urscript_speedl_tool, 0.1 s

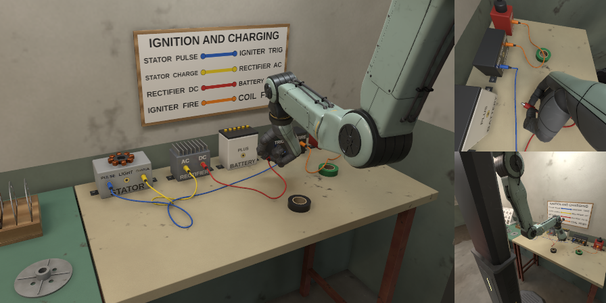R 123 493 1006, -53 82 22, 85 51 13, 0, tips 21 43 127, 25 66 130, 8 53 76, -13 51 67. Base. Camera 562, 0 42 91, 100 -1 0

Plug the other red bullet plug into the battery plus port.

speedl(in_tool([0.026, -0.042, 0.103, 0.29, -0.15, -0.33]), a=5)
rq_move(255)
set_thumb([0.000, 0.000, 0.000])
set_index([0.000, 0.000, 0.000])
set_middle([0.000, 0.000, 0.000])
set_ring([0.000, 0.000, 0.000])
set_base([0.000, 0.000, 0.00])
